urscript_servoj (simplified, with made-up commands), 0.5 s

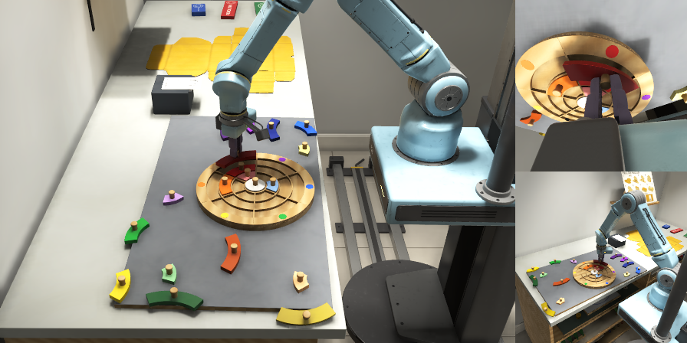R joints -10 39 -6 110 -2 37 17, 544 50 74, 0 0 -100, -46 -89 0, 12. Torso joints 520. Base. Camera 461 1224 859, 2 -81 -58, -100 -2 0
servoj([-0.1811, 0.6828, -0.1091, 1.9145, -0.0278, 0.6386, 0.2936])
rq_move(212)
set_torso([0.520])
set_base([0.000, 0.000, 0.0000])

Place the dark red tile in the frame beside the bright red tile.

servoj([-0.1773, 0.7014, -0.1052, 1.9155, -0.0191, 0.6152, 0.2945])
rq_move(254)
set_base([0.000, 0.000, 0.0001])
